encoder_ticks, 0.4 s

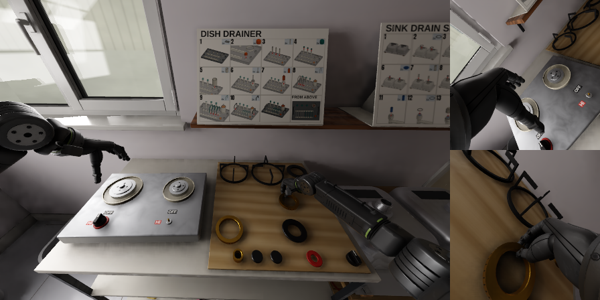R joints 63 29 -74 65 57 -45 18, 668 -146 801, 2 1 -100, 93 37 2, 4, tips 12 30 105, 20 46 105, 5 47 105, -8 34 51, -17 33 46. L joints -67 79 95 125 87 -81 23, 387 417 1086, 0 0 -100, -100 0 0, 81, tips 13 10 103, 18 -89 104, 3 -90 105, -11 -90 102, -24 -88 86. Torso joints 686. Base. Camera 139 22 1375, 80 19 -56, 23 -97 0
2769,2379,1202,2789,2701,1534,2247,4,12,30,105,20,46,105,5,47,105,-8,34,51,-17,33,46,1284,2942,3126,3465,3040,1128,2315,81,13,10,103,18,-89,104,3,-90,105,-11,-90,102,-24,-88,86,686,0,0,2048

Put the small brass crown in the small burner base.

2788,2389,1189,2808,2710,1523,2260,0,23,80,59,12,17,86,3,20,86,-8,34,49,-17,33,44,1285,2942,3127,3465,3041,1127,2315,81,13,10,103,18,-89,104,3,-90,105,-11,-90,102,-24,-88,86,686,0,0,2048
